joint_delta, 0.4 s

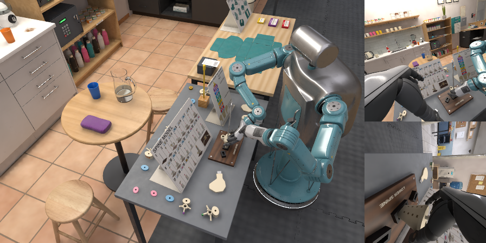R joints 91 4 -111 107 15 -82 46, 504 45 808, 61 -37 -69, 52 85 0, 53, tips 15 0 124, 15 93 125, 6 44 74. L joints 76 52 -12 90 101 -105 9, 492 310 1116, -21 -43 -88, -81 57 -9, 72, tips 15 12 123, 15 -105 124, 6 -44 75. Torso joints 217. Base. Camera 871 1022 1988, -8 -70 -71, -99 15 -4

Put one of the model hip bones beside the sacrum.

R518482534548538440497501t500499500i500500500m500500500 L436521478600528581552499t500500500i500500501m500500500 B500500500
